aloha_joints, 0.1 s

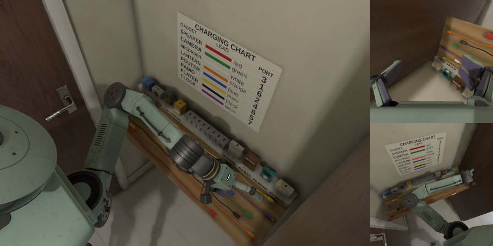R joints -39 108 57 128 -95 -69 -118, 573 -306 220, 38 -59 -71, -13 73 -67, 120. Torso joints 611. Base. Camera 232 -410 960, 43 44 -79, 73 -69 1
[-0.676, 1.886, 0.995, 2.241, -1.666, -1.201, -2.055, 1.00, 0.611, 0.000, 0.000, 0.000]

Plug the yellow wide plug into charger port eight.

[-0.841, 1.875, 0.994, 2.283, -1.459, -0.970, -2.042, 1.00, 0.611, 0.000, 0.000, 0.000]
